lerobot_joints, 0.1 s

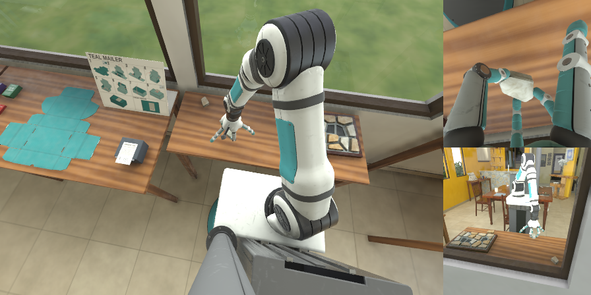R joints -31 38 120 1 22 9, 435 225 81, 0 1 -100, 93 36 0, 55, tips 0 -35 146, 108 -35 134, 23 30 146, -20 27 146, -111 -36 130. Torso joints 753. Base. Camera 0 199 894, 38 7 -92, 17 -98 0
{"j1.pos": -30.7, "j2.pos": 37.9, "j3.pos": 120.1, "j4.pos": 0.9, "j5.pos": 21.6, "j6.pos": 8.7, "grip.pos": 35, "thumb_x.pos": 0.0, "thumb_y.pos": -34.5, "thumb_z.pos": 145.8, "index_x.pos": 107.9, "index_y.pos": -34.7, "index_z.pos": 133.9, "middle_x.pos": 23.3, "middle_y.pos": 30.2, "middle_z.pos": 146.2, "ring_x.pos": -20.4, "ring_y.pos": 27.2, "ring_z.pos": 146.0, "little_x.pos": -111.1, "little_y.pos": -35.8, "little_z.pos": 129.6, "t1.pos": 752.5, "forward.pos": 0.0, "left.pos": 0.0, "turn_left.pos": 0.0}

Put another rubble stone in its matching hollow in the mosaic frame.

{"j1.pos": -23.0, "j2.pos": 36.8, "j3.pos": 122.8, "j4.pos": -0.5, "j5.pos": 20.3, "j6.pos": 8.2, "grip.pos": 25, "thumb_x.pos": 0.0, "thumb_y.pos": -18.7, "thumb_z.pos": 139.5, "index_x.pos": 108.3, "index_y.pos": -34.7, "index_z.pos": 133.7, "middle_x.pos": 13.0, "middle_y.pos": 17.3, "middle_z.pos": 140.9, "ring_x.pos": -10.8, "ring_y.pos": 16.7, "ring_z.pos": 140.6, "little_x.pos": -110.8, "little_y.pos": -35.6, "little_z.pos": 129.9, "t1.pos": 752.6, "forward.pos": -0.1, "left.pos": 0.1, "turn_left.pos": 0.0}
